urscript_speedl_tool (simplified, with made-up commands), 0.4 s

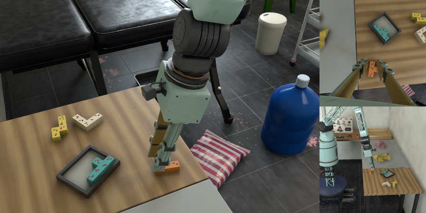R -9 627 548, -25 97 -5, -20 0 98, 35. Camera 1487, 0 65 76, 100 1 0

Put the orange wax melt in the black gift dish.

speedl(in_tool([-0.008, 0.000, 0.029, 0.00, 0.00, 0.00]), a=5)
rq_move(204)
